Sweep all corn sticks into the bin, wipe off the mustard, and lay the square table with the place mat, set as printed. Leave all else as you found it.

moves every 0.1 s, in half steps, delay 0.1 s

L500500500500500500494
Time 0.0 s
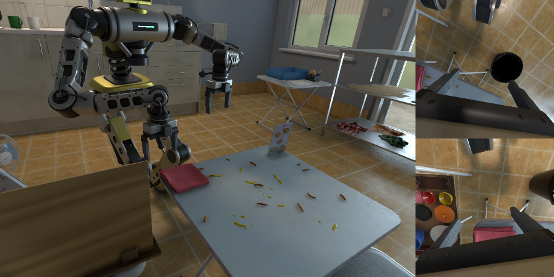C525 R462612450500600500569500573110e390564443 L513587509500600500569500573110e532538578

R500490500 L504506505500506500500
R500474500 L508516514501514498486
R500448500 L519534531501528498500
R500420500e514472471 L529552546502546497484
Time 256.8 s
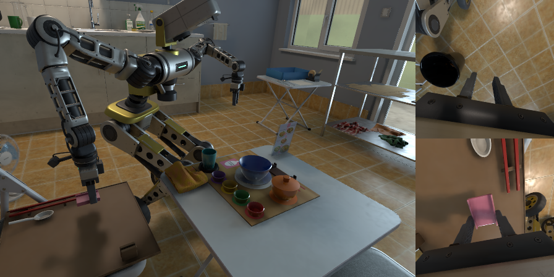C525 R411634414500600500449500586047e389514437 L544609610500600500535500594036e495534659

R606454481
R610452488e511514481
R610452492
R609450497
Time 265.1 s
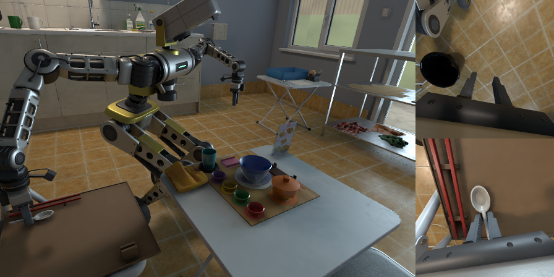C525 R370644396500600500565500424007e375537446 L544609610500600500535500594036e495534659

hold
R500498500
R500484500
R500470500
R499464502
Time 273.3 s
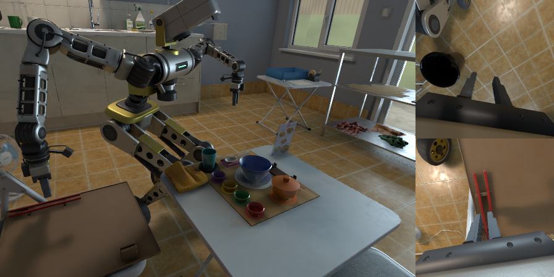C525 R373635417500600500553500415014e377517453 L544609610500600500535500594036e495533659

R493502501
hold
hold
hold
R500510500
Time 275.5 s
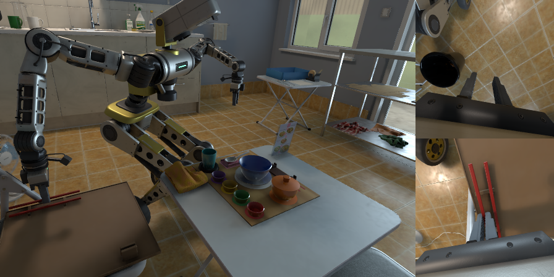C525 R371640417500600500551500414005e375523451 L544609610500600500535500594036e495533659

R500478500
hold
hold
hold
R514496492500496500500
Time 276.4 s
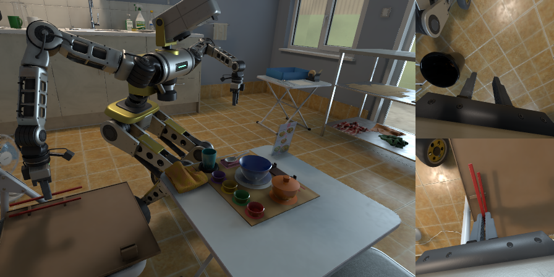C525 R378635412500600500555500416005e379517449 L544609610500600500535500594036e495533659

R604472441500478500500
R607472443500478500500
R609472448498476499500
R610470451498476499500
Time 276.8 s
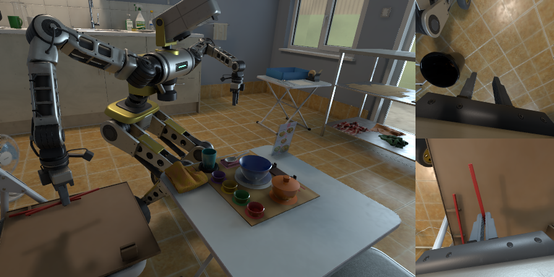C525 R400629400500600501568501427005e388514438 L544609610500600500535500594036e495533659

R612468455500476500500
R614468460500474500500
R615468466500474500500
R617468471499474497500
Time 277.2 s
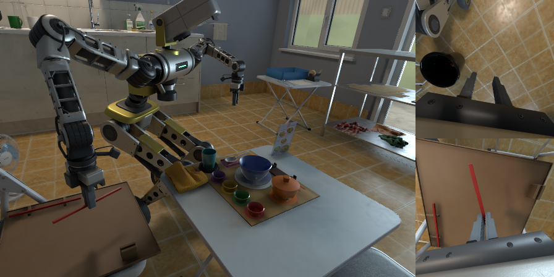C525 R425622391499600500581501441005e396515431 L544609610500600500535500594036e495533659

R617468476499474497500
R618466481500472500500
R620466489500472500500
R621466496500474500500
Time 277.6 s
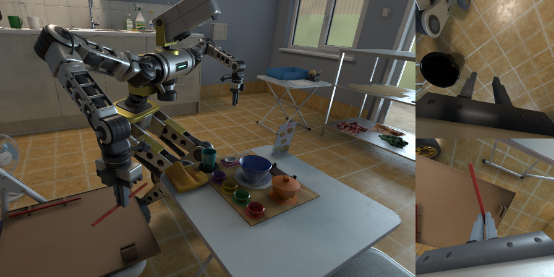C525 R450615385500600500591500458005e402521423 L544609610500600500535500594036e495533659

R621468501498474499500
R621476508498472499500
R621484517501470498500
R622488524501472498500
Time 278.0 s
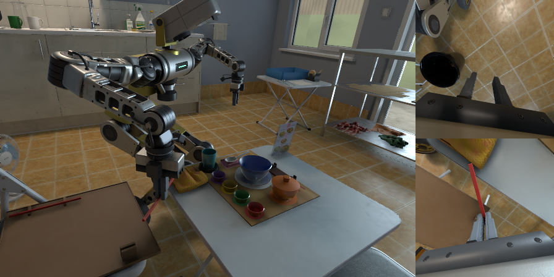C525 R476608386500600500597500478005e412537414 L544609610500600500535500594036e495533659

R620488530498472499500e600610485
R618488538498472499500e610584495
R617488545500472500500e617558503
R613490552500472500500
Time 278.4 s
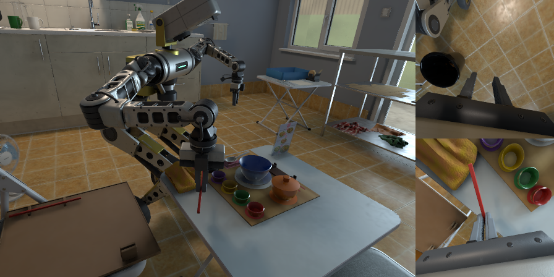C525 R502605392500600500600500499005e433560410 L544609610500600500535500594036e495534659

R612488558498472499500
R609488563500474500500
R605490566500474500500
R602490571500476500500
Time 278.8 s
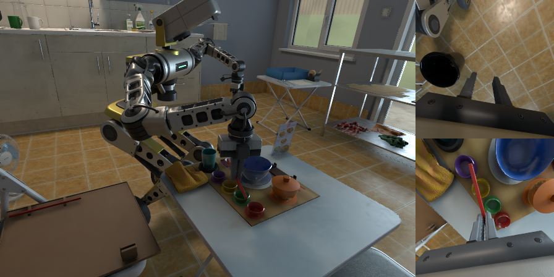C525 R527603405500600500598500519005e458567414 L544609610500600500535500594036e495533659

R599490573501476498500
R596492579499476497500
R593498579498476499500
R587512578500478500500
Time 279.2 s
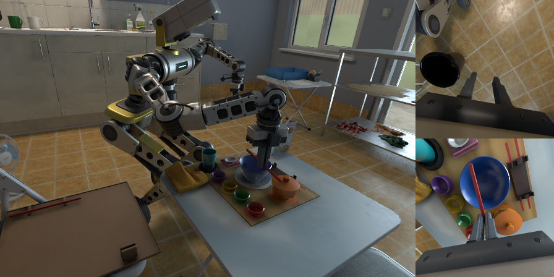C525 R546601418500600501594500535005e479566424 L544609610500600500535500594036e495534659

R575528571501482498500
R554546555501486498500
R537558537498490499500
R517560519
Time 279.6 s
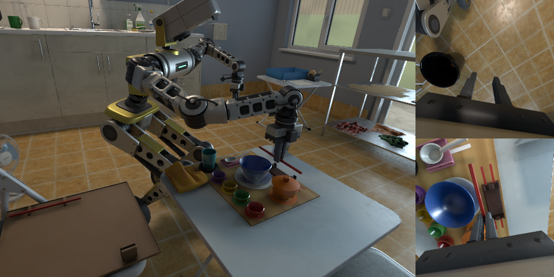C525 R564606436500600500587500550005e493565437 L544609610500600500535500594036e495534659

R506554506
R500540500
R500528500503500499510
R500514500501500498508
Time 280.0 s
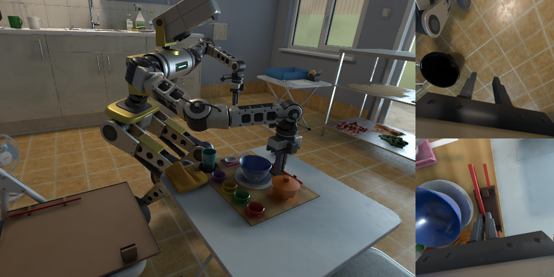C525 R566617438500600500586500551005e495569440 L544609610500600500535500594036e495534659

R500504500500500500500
Re500492496
hold
hold
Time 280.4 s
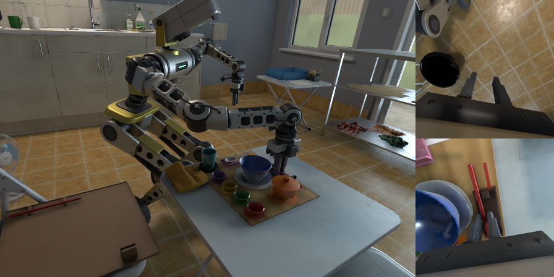C525 R566620438500600500586500551013e494569440 L544609610500600500535500594036e495534659

hold
R500482500
R500462500
R496436500
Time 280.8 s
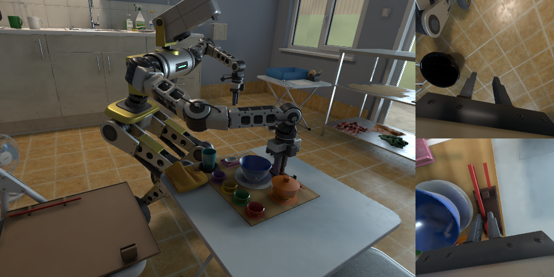C525 R566618438500600500586500551013e494569439 L544609610500600500535500594036e495534659

R490422497500498500500
R473428492500494500500
R450450486500488500500
R423476478500482500500e434506438
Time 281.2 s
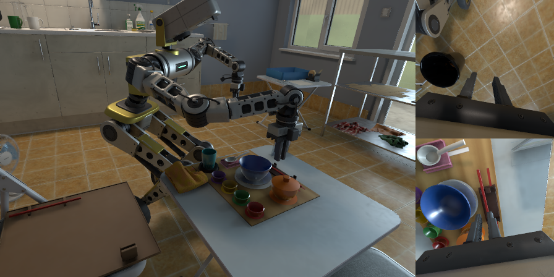C525 R564603437500600500585500553013e493564436 L544609610500600500535500594036e495534659

R403496473500476500500e409492422
R386506471501474503500e391490424
R380508470501472503500e386496437
R379510471502470501500
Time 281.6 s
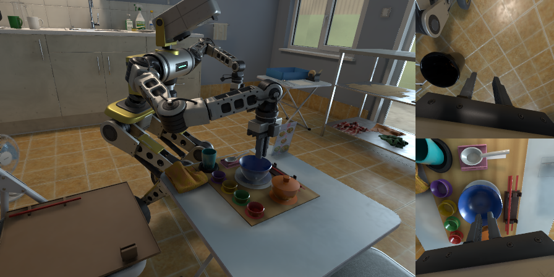C525 R544601432501600499575500566013e475564420 L544609610500600500535500594036e495533659

R378510473502470501500
R377510475501472503500
R377512475501472503500
R378514476502470501500
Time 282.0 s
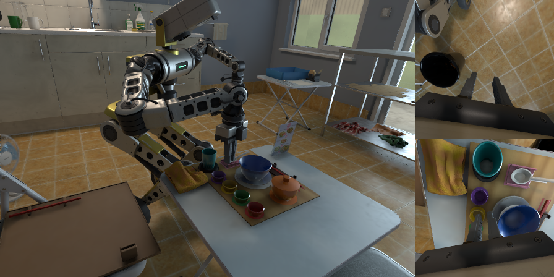C525 R518602426500600500559500581013e448562411 L544609610500600500535500594036e495533659

R377514478502470501500
R378512480500472500500
R378512480500472500500
R377512482502472501500
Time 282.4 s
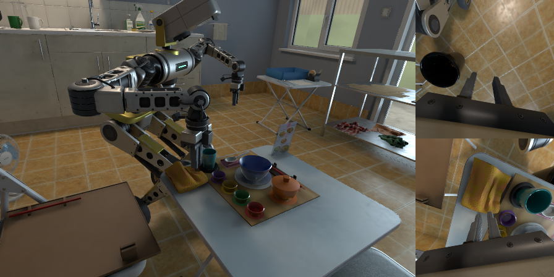C525 R494605421500600500542500591013e419547411 L544609610500600500535500594036e495533659

R377514482501472503500
R379522483499472502500e422414566
R380530486500472500500e434432569
R382532487500472500500e447444567
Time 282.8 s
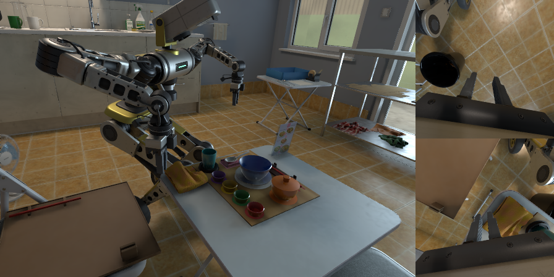C525 R468608417500600500522500598013e399525423 L544609610500600500535500594036e495533659

R382534489500472500500e459454562
R382536489500472500500e464464556
R380534490500472500500e468474553
R380534493499472502500e472484546
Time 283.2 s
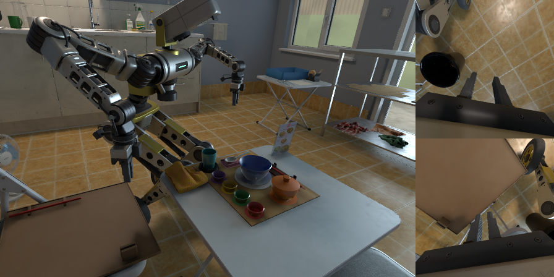C525 R439617415501600500499500600013e389515437 L544609610500600500535500594036e495533659

R382536494499470502500e476494539
R382536494502470501500e473502536
R381534496502472501500e472510535
R382534498499472502500e474516531
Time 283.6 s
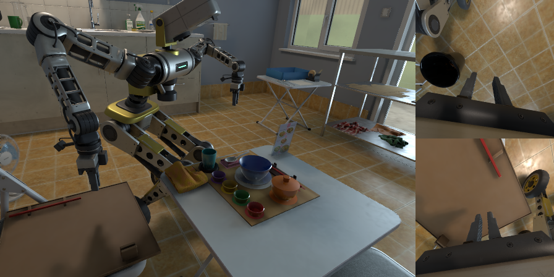C525 R413624413501600500478500598013e382513446 L544609610500600500535500594036e495534659

R381536500499472502500e482514520
R385534500500472500500e484518512
R394530501500474500500e481524514
R422522500499480502500e485522510
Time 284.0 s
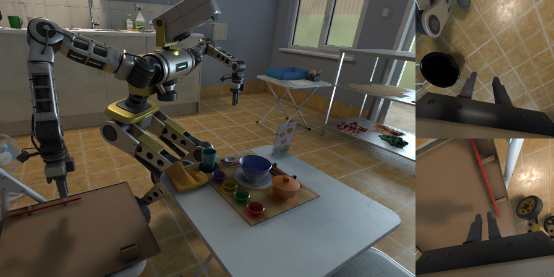C525 R388632413501600500459500591013e378517452 L544609610500600500535500594036e495534659

R452514501499486502500e495512502
R478506502
hold
R500500500
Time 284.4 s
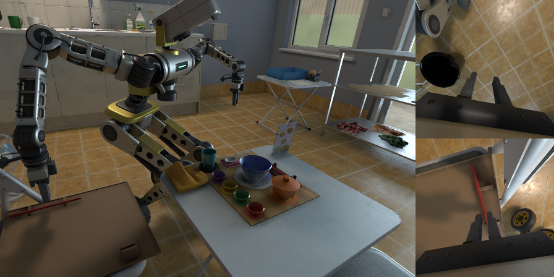C525 R376635413500600500450500587013e375521453 L544609610500600500535500594036e495533659

hold
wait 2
R501508498
R502518497
R502530497
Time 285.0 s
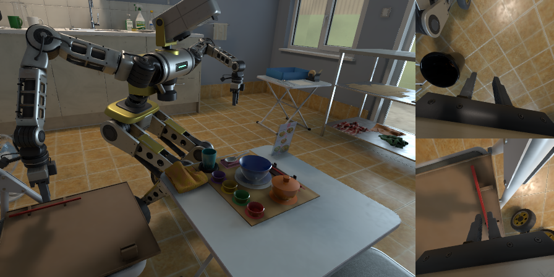C525 R375636413500600500450500586013e375521453 L544609610500600500535500594036e495533659

R501538498
R500534500
R498522499
R500510500
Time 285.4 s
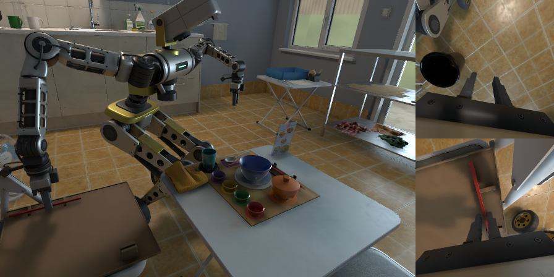C525 R376643412500600500450500586013e375526449 L544609610500600500535500594036e495533659

R500504500
hold
R500500500502498501487
hold
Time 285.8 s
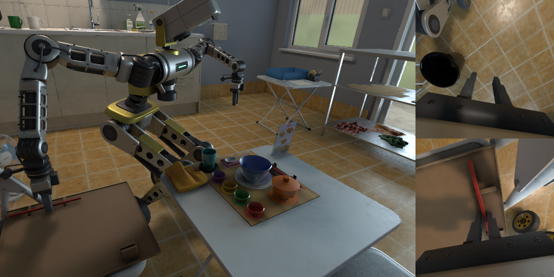C525 R376645412500600500450500586013e375527449 L544609610500600500535500594036e495533659

R500500500500500500500
hold
R500496500
R500484500
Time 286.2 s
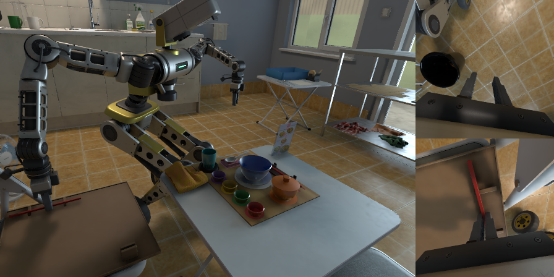C525 R376645412500600500449500586005e375527449 L544609610500600500535500594036e495533659

R500470500
R500464500
R500466500
R500478500
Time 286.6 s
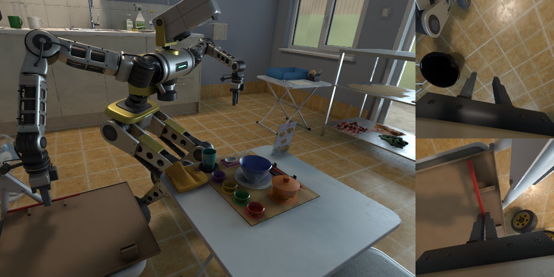C525 R376639412500600500449500586005e375523451 L544609610500600500535500594036e495533659

hold
hold
hold
R513496493500498500500
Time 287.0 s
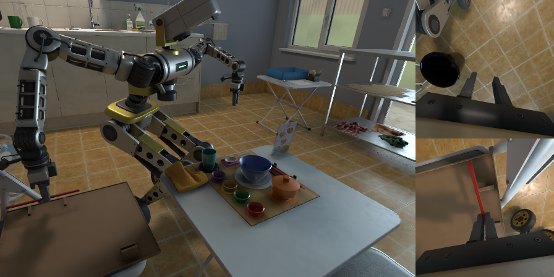C525 R376637412500600500449500586005e375522452 L544609610500600500535500594036e495533659

R531490485500494500500e516488479
R560482474500486500500e528478465
R586476465500482500500
R602470461500478500500
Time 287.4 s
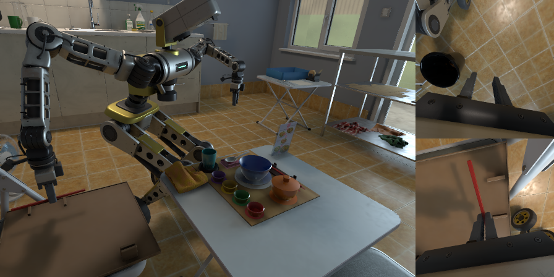C525 R385634408500600500443500582005e378519448 L544609610500600500535500594036e495534659

R606468461500476500500
R610466463500476500500
R613466467501476498500
R612464471501476498500
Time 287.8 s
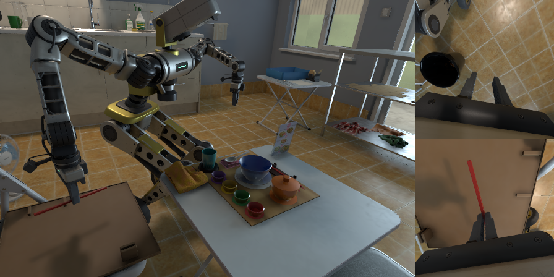C525 R409626400499600500430499571005e387515440 L544609610500600500535500594036e495534659

R611464473498476499500
R613464478498476499500
R615464482500474500500
R615464486500474500500
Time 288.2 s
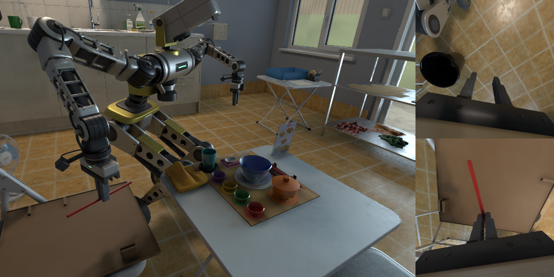C525 R433619395500600500418500557005e393516433 L544609610500600500535500594036e495534659

R614464488501474498500
R613464494501474498500
R615466500500474500500
R616474505498474499500
